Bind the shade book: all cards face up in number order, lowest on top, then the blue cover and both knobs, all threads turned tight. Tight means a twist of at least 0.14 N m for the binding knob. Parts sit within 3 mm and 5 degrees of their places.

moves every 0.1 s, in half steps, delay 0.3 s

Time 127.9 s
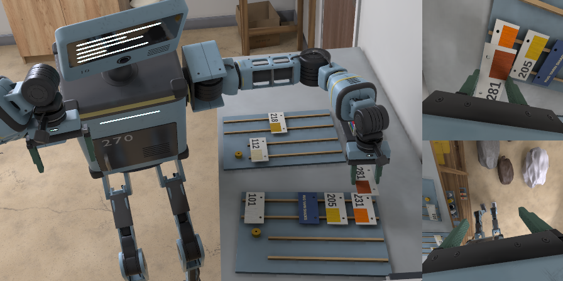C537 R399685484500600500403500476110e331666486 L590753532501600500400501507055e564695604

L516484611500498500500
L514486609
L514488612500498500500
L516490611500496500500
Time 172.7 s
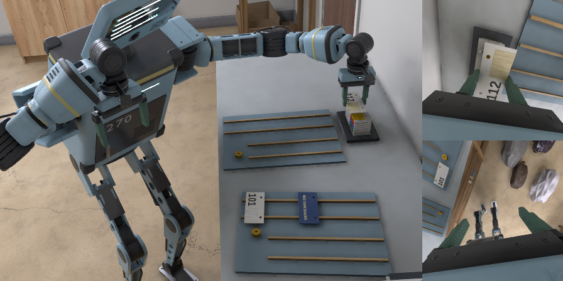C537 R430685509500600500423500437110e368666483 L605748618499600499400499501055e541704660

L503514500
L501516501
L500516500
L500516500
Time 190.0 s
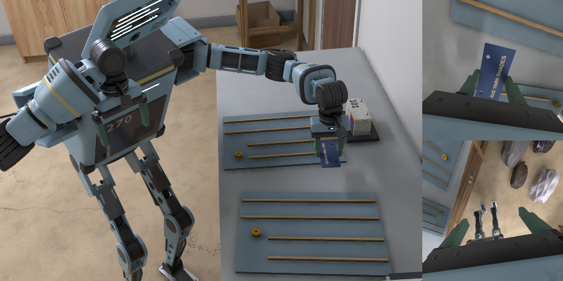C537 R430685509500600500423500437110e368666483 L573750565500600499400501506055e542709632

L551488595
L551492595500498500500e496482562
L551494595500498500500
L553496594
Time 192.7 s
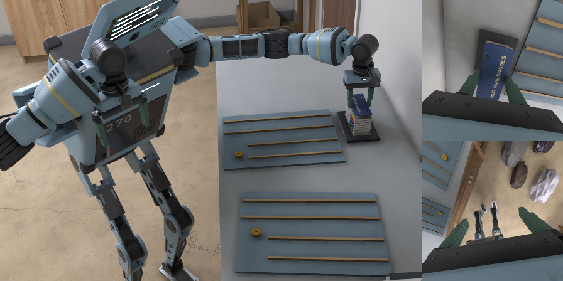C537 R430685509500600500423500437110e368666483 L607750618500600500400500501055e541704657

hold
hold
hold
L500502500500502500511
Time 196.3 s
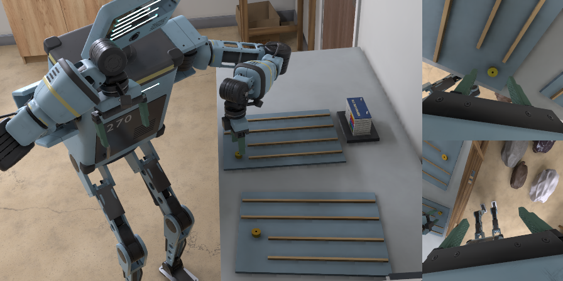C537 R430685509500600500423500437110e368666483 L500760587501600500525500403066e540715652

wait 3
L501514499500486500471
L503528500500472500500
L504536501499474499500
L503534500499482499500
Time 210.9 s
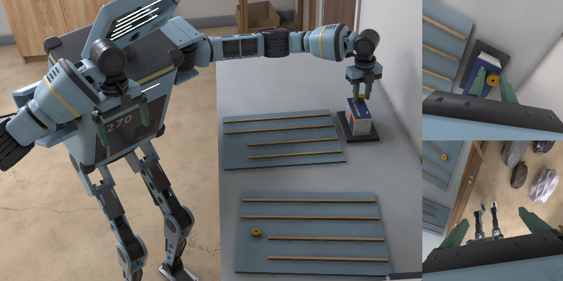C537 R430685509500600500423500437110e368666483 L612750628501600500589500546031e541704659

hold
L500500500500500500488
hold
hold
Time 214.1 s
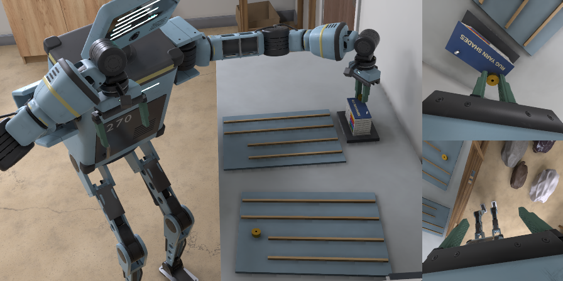C537 R430685509500600500423500437110e368666483 L612750628500600500488500599025e541702659

hold
hold
L501500501500498500510
L501500501500498500507
hold
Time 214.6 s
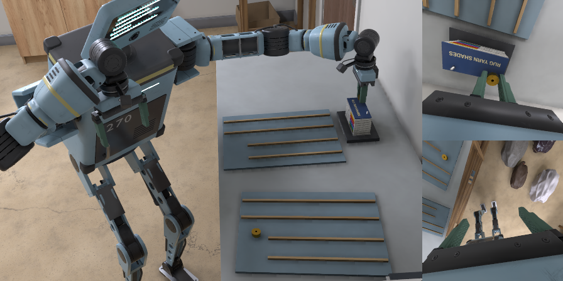C537 R430685509500600500423500437110e368666483 L612750628500600500499500600025e541702659

L499500499
L499500499500474500500e499494504
L500500500500428500500
L500498500500396500500
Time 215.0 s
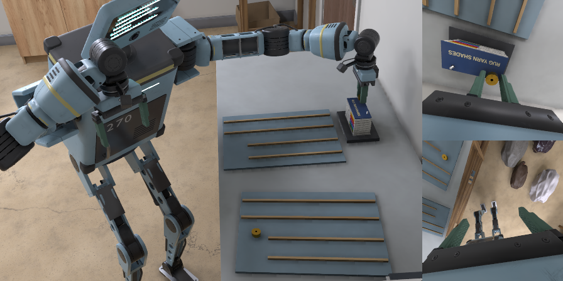C537 R430685509500600500423500437110e368666483 L612750628500600500499500600032e541702659

L500500500500384500500
L500500500500382500500
L499500499500384500500
L500500500500384500500e500496500
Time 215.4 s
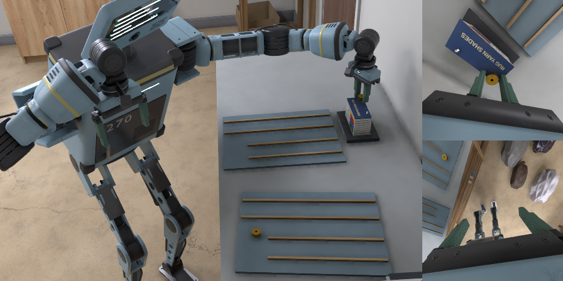C537 R430685509500600500423500437110e368666483 L612750629500600500437500577032e541701659

L500500500500384500500
L500500500500384500500
L500502500500382500500
L500500500500382500500
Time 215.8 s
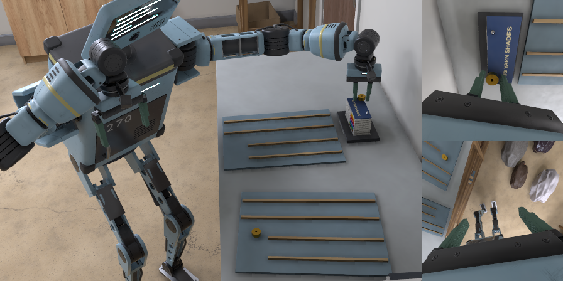C537 R430685509500600500423500437110e368666483 L612749629500600500400500501032e541701659

L500500500500384500500
L500500500499384499500e500500503
L500500500499384499500
L500500500500382500500
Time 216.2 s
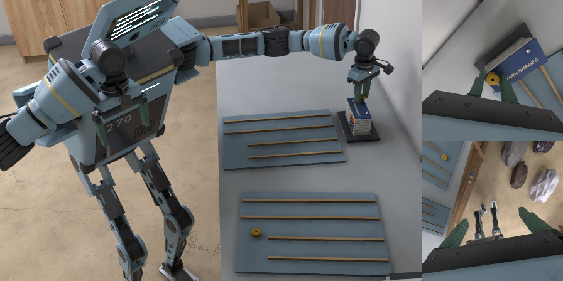C537 R430685509500600500423500437110e368666483 L612750628500600500435500424032e541702659

L500500500500382500500
L500500500500384500500e499500501
L500500500499382499500
L500500500499382499500
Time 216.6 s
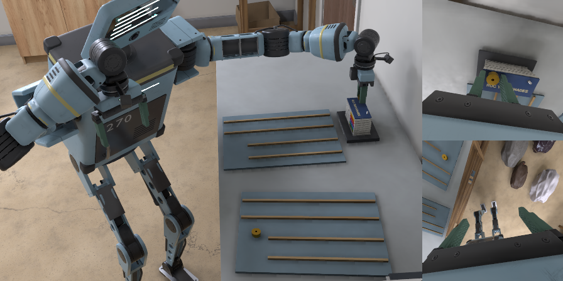C537 R430685509500600500423500437110e368666483 L612750628500600501516500401032e541703658

L499500501500384500500
L500500500499384501500e500494500
L500500500500384500500
L501498501500384500500
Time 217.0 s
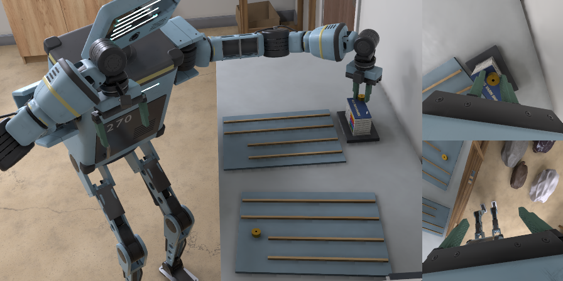C537 R430685509500600500423500437110e368666483 L611750628500600500586500449032e541703659

L500500500499382499500
L500502500500410500500
L500500500500456500500
hold
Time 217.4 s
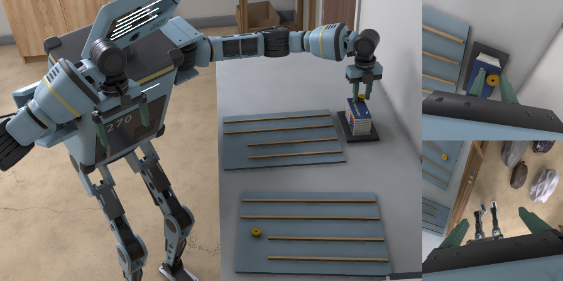C537 R430685509500600500423500437110e368666483 L612750628500600500594500533032e541703659

hold
hold
L500500500500500500488
hold
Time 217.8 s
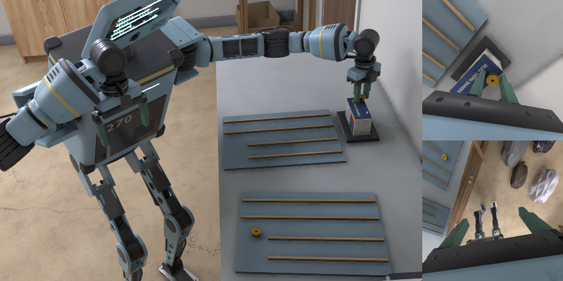C537 R430685509500600500423500437110e368666483 L612750628500600500586500551032e541703659

hold
hold
L500500500500526500500
L500500500500572500500
L500500500500606500500
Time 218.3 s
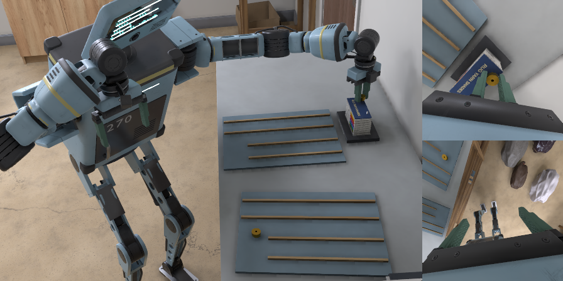C537 R430685509500600500423500437110e368666483 L612750628500600500586500551025e541703659

L499500499500616500500
L499500499500618500500
L499500499500618500500e500492503
L497500500500616500500
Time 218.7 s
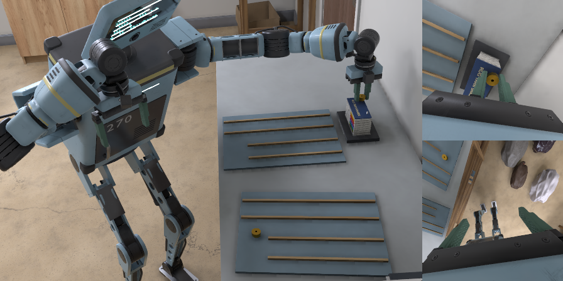C537 R430685509500600500423500437110e368666483 L612750629500600500599500486025e541703659

L497500500500618500500
L497500500500618500500
L497500500500616500500
L497500500503616500500
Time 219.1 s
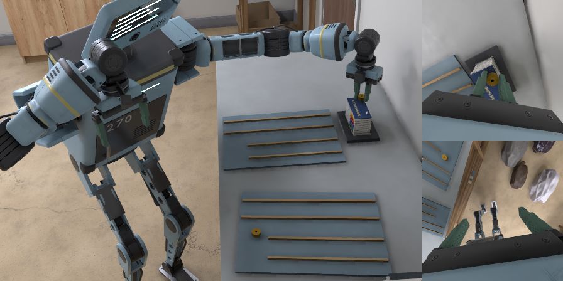C537 R431685509500600500423500437110e368666483 L612750628500600500552500415025e541702659

L497500500503616500500
L496500501501618501500e500492503
L496500501501616501500
L497500503501616501500
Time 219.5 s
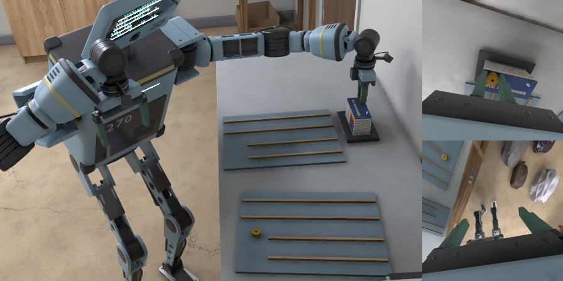C537 R430685509500600500423500437110e368666483 L612750628501600500469500405025e541703659

L497500503501616501500
L497500503503618500500
L497500503503616500500
L497500503500618500500
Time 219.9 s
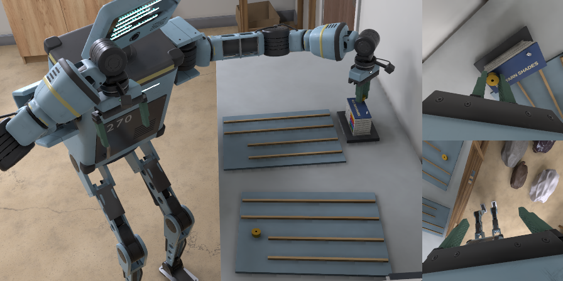C537 R430685509500600500423500437110e368666483 L612750628500600499407500463025e541702659

L500500503500618500500
L500500503503616500500e500492500
L500500503501616499500
L500500503500618500500
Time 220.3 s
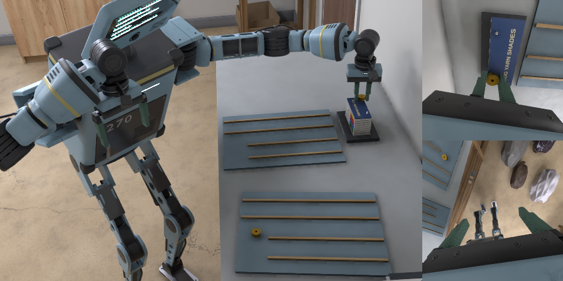C537 R430685509500600500423500437110e368666483 L612750628500600499412500548025e541702659

L500500503500618500500
L500500503501592499500
L501500501501544499500
hold
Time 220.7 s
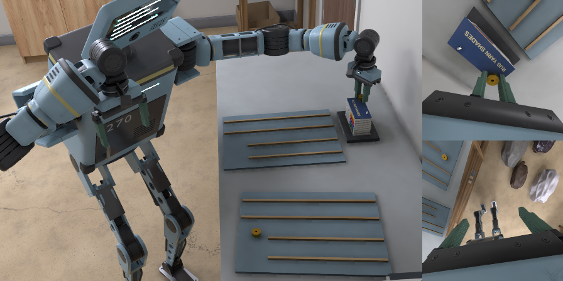C537 R430685509500600500423500437110e368666483 L611750628500600500469500595025e541701659

L501500501500500500500
hold
hold
L501500501500500500510
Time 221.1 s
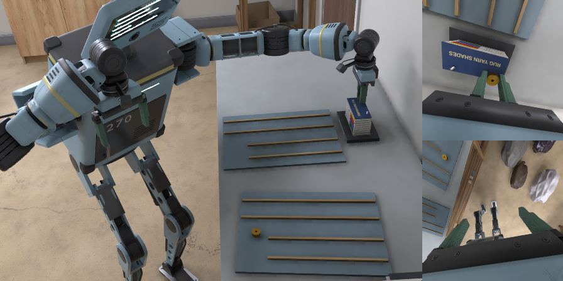C537 R430685509500600500423500437110e368666483 L611750628500600500499500600025e541701659

L501500501500500500507
L500500500
hold
L499500499500474500500
L500500500500428500500
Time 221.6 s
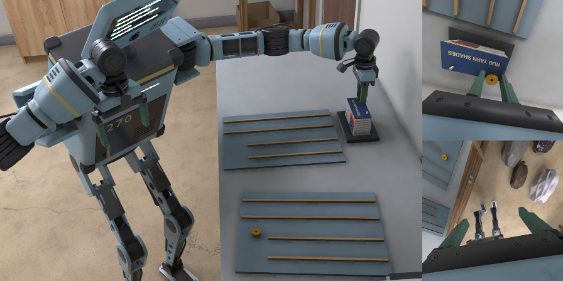C537 R430685509500600500423500437110e368666483 L612750629500600500499500600032e541701659

L500500500500396500500
L500500500500386500500e499498501
L500500500500386500500
L500500500500386500500
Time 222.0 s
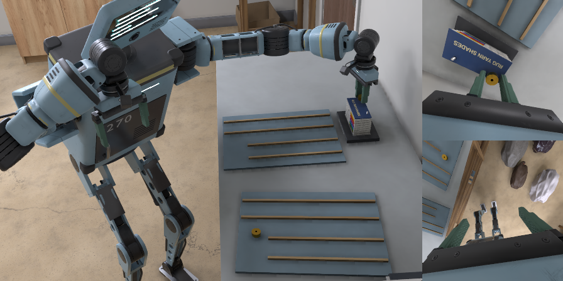C537 R430685509500600500423500437110e368666483 L612750628500600500455500589032e541702659

L499502499500386500500
L500500500500386500500
L500500500500384500500e500496500
L500500500499384501500
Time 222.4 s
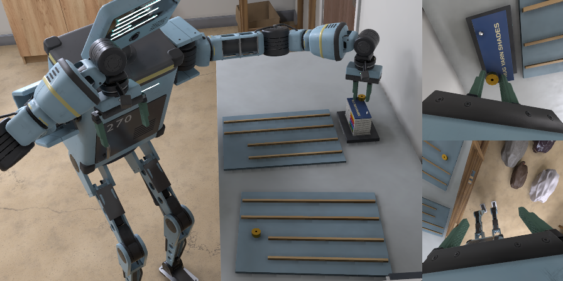C537 R430685509500600500423500437110e368666483 L611750628501600500401500515032e541702659

L500500500500386500500
L500500500500386500500
L500500500500386500500
L499500501500384500500
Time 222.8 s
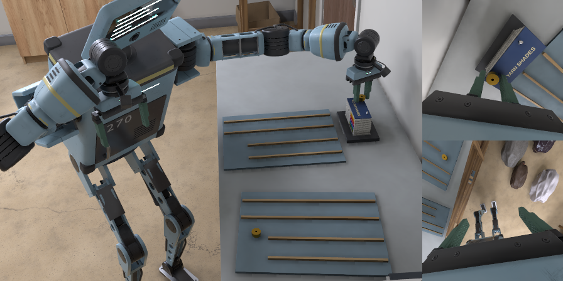C537 R430685509500600500423500437110e368666483 L612750628500600500418500443032e541702659

L500500500499386499500e500500503
L500500500499384499500
L500500500500386500500
L500502500500386500500
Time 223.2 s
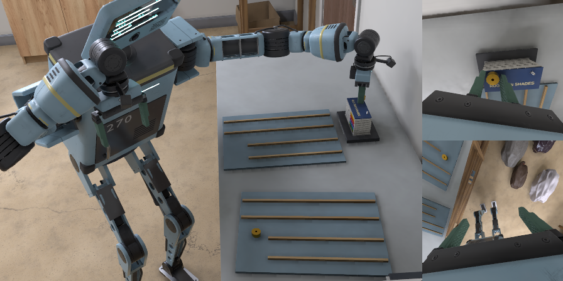C537 R430685509500600500423500437110e368666483 L612750628501600500500500400032e541703659

L500500500500386500500e503494500
L500500500500386500500
L501498501499386499500
L500500500499384499500
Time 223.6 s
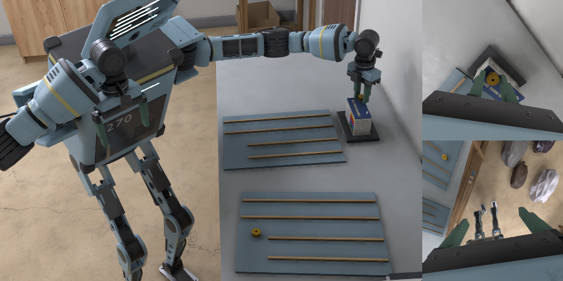C537 R430686509500600500423500437110e368666483 L612750628500600501575500434032e541703659

L500500500500410500500
L500500500500456500500
L500500500
hold
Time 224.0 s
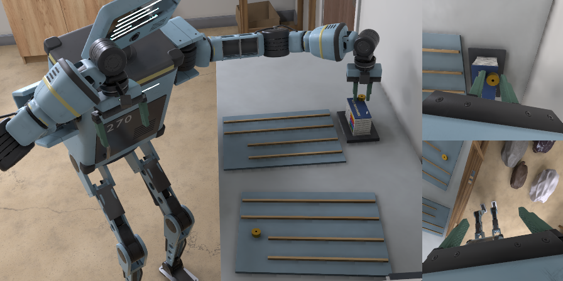C537 R430685509500600500423500437110e368666483 L612750628500600500600500496032e541703659

hold
L500500500500500500488
hold
hold
hold
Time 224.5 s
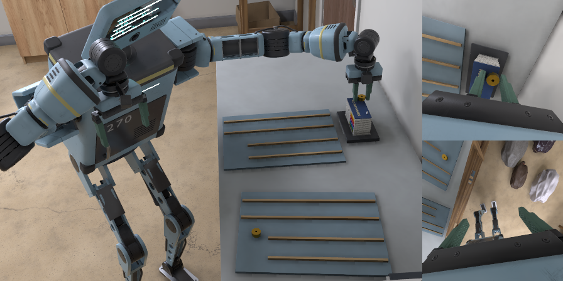C537 R430685509500600500423500437110e368666483 L612750628500600500600500501031e541703659

L497500500500526500500
L497500500500572500500
L497500500501604501500
L497500500501614501500
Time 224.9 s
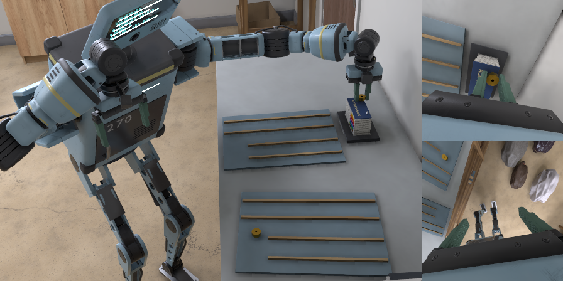C537 R430685509500600500423500437110e368666483 L612750628501600500600499494025e541703659

L497500500501618501500
L497500500501618501500e499494501
L497500500501616501500
L497500500501614501500
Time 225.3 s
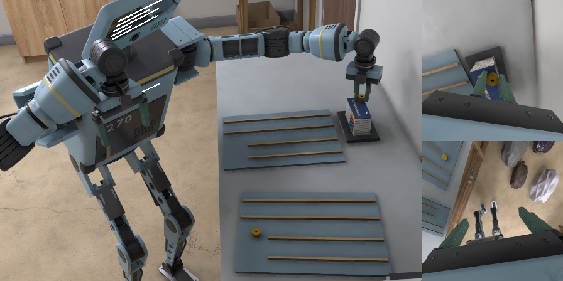C537 R430685509500600500423500437110e368666483 L612750628501600500565499424025e541703659

L497500500501616501500
L497500500501618501500
L499500501501616501500
L497500503503616500500e499494504
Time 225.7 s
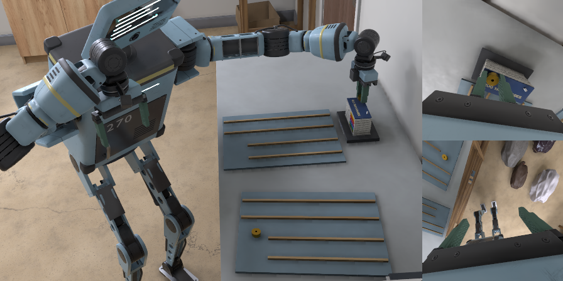C537 R430685509500600500423500437110e368666483 L612750628501600500497500400025e541703659

L497500503501616499500
L499500501501614501500
L499500501503614500500
L499500501501614499500
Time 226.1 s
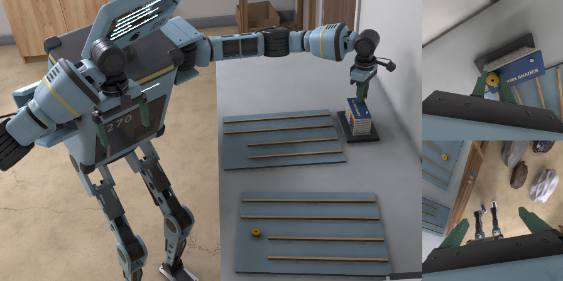C537 R430685509500600500423500437110e368666483 L612750628501600500421500438025e541702659

L499500501500614500500
L499500501501616501500e499490501
L499500501500616500500
L499500501500614500500
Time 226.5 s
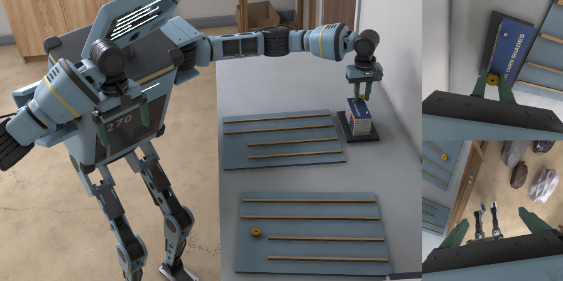C537 R430685509500600500423500437110e368666483 L612750628500600500402500518025e541702659

L499500501501614499500
L499500501500616500500
L499500501501588501500
L499500501500542500500
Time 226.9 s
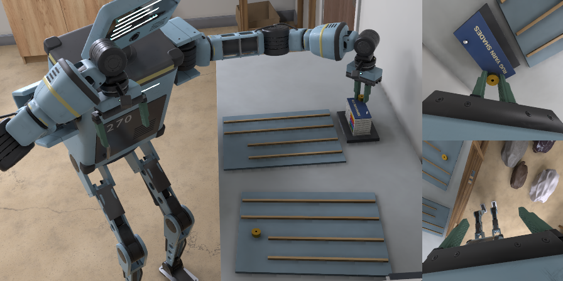C537 R430685509500600500423500437110e368666483 L612750628500600500460500592025e541701660

hold
hold
L500500500500500500500
hold
